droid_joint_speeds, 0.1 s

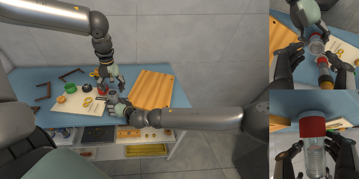R joints 88 -9 -119 93 2 -32 11, 451 359 876, 35 85 -40, -93 38 0, 55, tips 0 -37 145, 23 39 146, 0 35 146, -23 33 146. L joints -25 130 25 118 -64 28 96, 459 360 978, 2 -4 -100, -69 72 -4, 60, tips 0 42 145, 23 -37 146, 0 -35 146, -23 -35 147. Torso joints 652. Base. Camera 127 44 1384, 64 36 -68, 49 -87 0

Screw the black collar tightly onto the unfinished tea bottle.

[-0.01, -0.01, 0.00, -0.02, -0.01, 0.01, 0.00, 0.68, 0.000, 0.000, 0.000, 0.000, 0.000, 0.000, 0.000, 0.000, 0.000, 0.000, 0.000, 0.000, 0.16, 0.01, -0.12, -0.49, -0.34, 0.23, 0.51, 0.36, 0.000, 0.034, 0.000, 0.000, -0.010, 0.008, 0.000, -0.032, 0.000, 0.000, -0.022, 0.006, 0.000, 0.000, 0.000, 0.00]
